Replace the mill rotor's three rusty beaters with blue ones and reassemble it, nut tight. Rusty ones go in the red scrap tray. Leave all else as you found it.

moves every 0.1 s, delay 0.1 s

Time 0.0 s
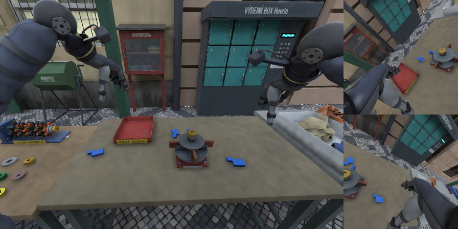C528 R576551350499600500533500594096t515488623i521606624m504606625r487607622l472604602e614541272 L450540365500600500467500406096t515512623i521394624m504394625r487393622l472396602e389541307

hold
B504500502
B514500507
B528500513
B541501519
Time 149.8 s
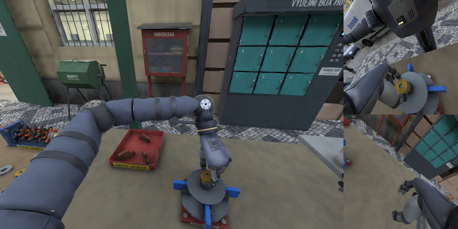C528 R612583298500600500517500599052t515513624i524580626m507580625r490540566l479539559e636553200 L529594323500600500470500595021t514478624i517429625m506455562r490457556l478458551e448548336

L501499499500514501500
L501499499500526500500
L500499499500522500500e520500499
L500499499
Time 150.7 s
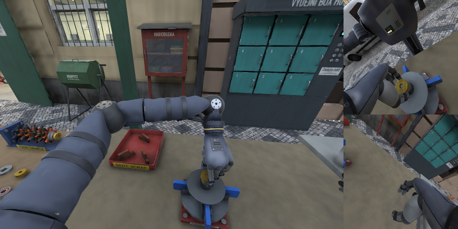C528 R612583298500600500517500599052t515513624i524580626m507580625r490540566l479539559e636553200 L529594323500600500497500600021t517478624i516429625m506455562r490457556l478458551e455548336

Lt500502500i500498500
Lt500503500i501497500
Lt500503500i500496500
Lt499510500i500490500m500501505r500501502l500500502
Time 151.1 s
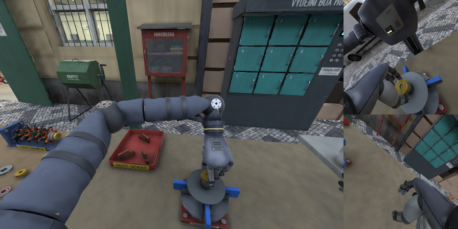C528 R612583298500600500517500599052t515513624i524580626m507580625r490540566l479539559e636553201 L529594323500600500497500600026t518482624i516426625m506455562r490457556l478458551e455548336

Lt498508500i499493500m500501506r500502506l501502505
Lt498505500i499495500m500500506r500502504l501504505
Lm500500506r500501507l501502505
Lm500500505r500501505l500500503
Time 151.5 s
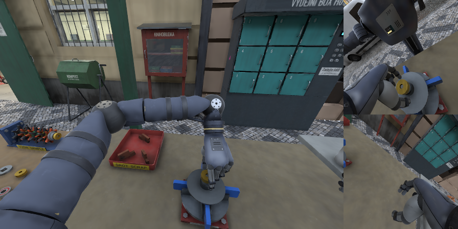C528 R612583298500600500517500599052t515513624i524580626m507580625r490540566l479539559e636553201 L529594323500600500497500600038t516489624i515418625m506455569r490459561l478461556e455548336

Lm500501505l500499503
L500500500500498500500r500500502
L500500500500485500500r500500501
L499500500500469500500l501501501e472498501
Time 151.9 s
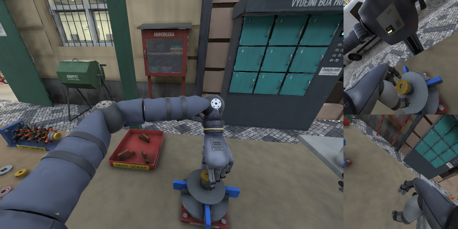C528 R612583298500600500517500599052t515513624i524580626m507580625r490540566l479539559e636553201 L529594323500600500488500599037t515489624i515418625m506456574r490460566l478460559e453548336

L498500500500457500500
L499500500501451499500e455487495
L500500500501448499500
L500499500500448499500
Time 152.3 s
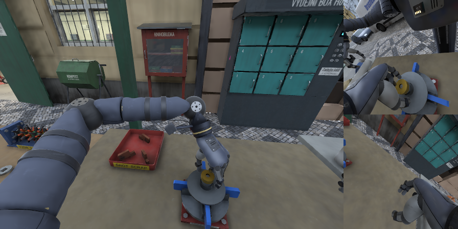C528 R612583298500600500517500599052t515513624i524580626m507580625r490540566l479539559e636553200 L529594323499600501434499575037t515489624i515418625m506456574r490460566l479461560e440546335

L500499499500452499500e471473487
L500499499500457499500e483461484
L500499500500461499500e494453481
L500499500499464500500
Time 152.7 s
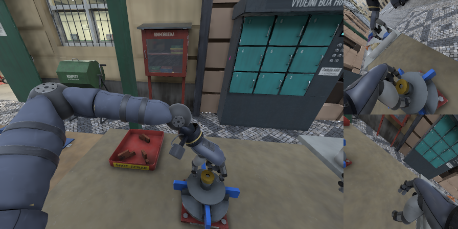C528 R612583298500600500517500599052t515513624i524580626m507580625r490540566l479539559e636553200 L529594323500600501401500516037t515489624i515418625m506456574r490460566l479461560e428534330

L501499499499467500500
L500500500500468500500e512469485
L500500500500466500500e511488495
L500500500500464500500e511506506
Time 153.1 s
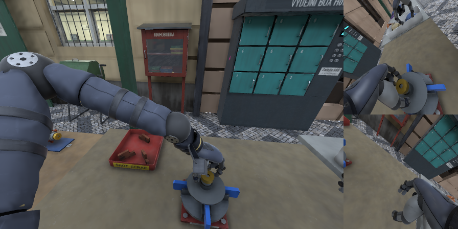C528 R612583298500600500517500599052t515513624i524580626m507580625r490540566l479539559e636553201 L528594323499600500405499467037t515489624i515418625m506456574r490460566l479461560e430516322

L501499501500462500500e517511511
L501499501500456500500
L501500500500452500500
L501500499501453500500
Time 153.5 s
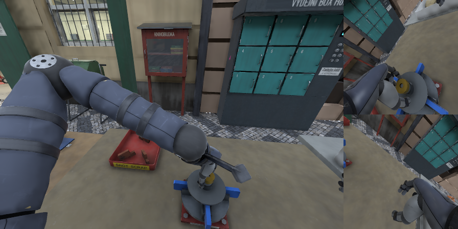C528 R612583298500600500517500599052t515513624i524580626m507580625r490540566l479539559e636553200 L529594323500600499441499419037t515489624i515418625m506456574r490460566l479461560e439518325

L501499499501460500500t500495500i500505500e541487492
L500500500500477500500t500488500i500512500
Lt500488500i500512500
Lt500489500i500512500
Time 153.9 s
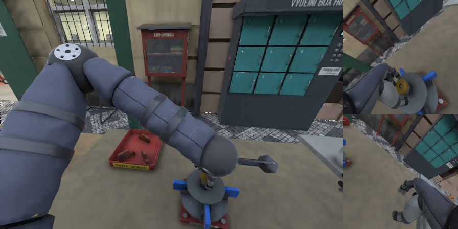C528 R612583298500600500517500599052t515513624i524580626m507580625r490540566l479539559e636553201 L529594323500600500484500401027t515482624i515425626m506456574r490460566l479461560e454513323

Li500499500
Lt500487497i502517496m500500498r500500499l500500499
Lt502472491i505532489m500500497r500500497l500500497
Lt503462484i507542481m500500497l501500497
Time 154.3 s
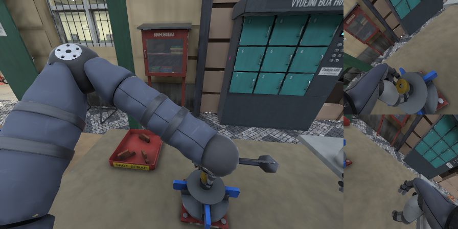C528 R612583298500600500517500599052t515513624i524580626m507580625r490540566l479539559e636553201 L529594323500600500483500401021t516478624i515427626m506456573r490460565l479461559e454513323

Lt503463485m500500497r500500497
Lt503460484i506542481m500500497r500500497l501499497
Lm500500497
Lm500500497r500500497
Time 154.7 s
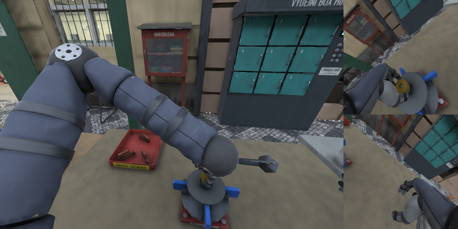C528 R612583298500600500517500599052t515513624i524580626m507580625r490540566l479539559e636553201 L529594323500600500483500401020t516477624i515428625m506456569r490460562l479461555e454513322

Lm500500497r500500497l500500498
L499499499500502500500
L499499499500509500500m500500497r500499497l500500498
L500500500500517500500
